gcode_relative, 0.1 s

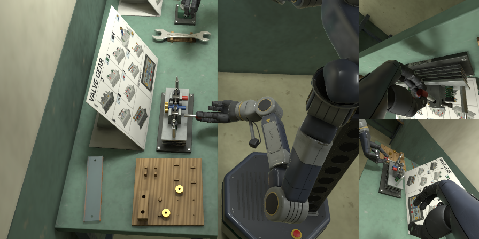R 431 -331 223, 12 27 -96, 37 88 29, 32, tips 15 24 124, 24 70 125, 6 70 125, -10 40 66, -21 39 59. L 392 39 98, 100 0 -1, 1 50 87, 6, tips 14 -37 124, 24 -60 126, 6 -56 125, -10 -43 56, -22 -42 51. Base. Camera 417 814 1217, 3 -56 -83, -100 -5 0

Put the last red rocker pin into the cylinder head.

T2 G91 G1 X1.1 Y-0.3 Z1.7 A0.0 B1.1 C-0.5 S0.0
